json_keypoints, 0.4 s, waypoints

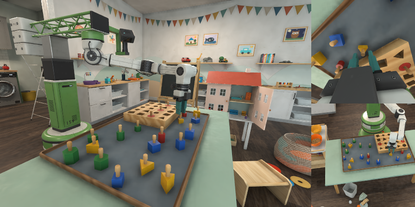R 958 19 819, 0 0 -100, -41 -91 0, 32. Base. Camera 1152 -730 1050, -41 88 -24, 90 43 3
{"arm": {"points": [959.0, 18.6, 938.6, 968.9, 42.6, 818.6, 947.8, -5.0, 818.6]}, "base": [0.0, 0.0, 0.000]}

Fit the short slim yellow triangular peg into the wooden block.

{"arm": {"points": [958.6, 19.5, 920.3, 966.3, 35.5, 800.3, 951.6, 2.5, 800.3]}}
